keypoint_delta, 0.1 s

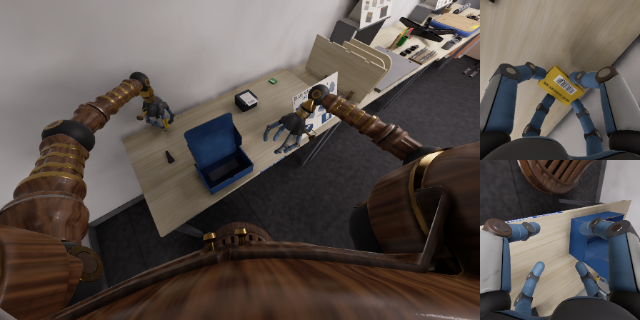R 187 676 474, -49 82 -30, -87 -41 29, 104, tips 0 -62 179, 61 0 178, 0 62 178, -62 0 179. L -471 757 692, 0 100 0, -94 0 -35, 45, tips 0 37 178, 48 0 178, 0 -27 177, -46 0 178. Base. Camera 812, 0 87 49, 100 0 0

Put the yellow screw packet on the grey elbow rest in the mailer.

R500500500t500500500i500500500m500500500r499500500 L507491499514500505486500496t500491497i487500496m500512494r513500496 B500500500
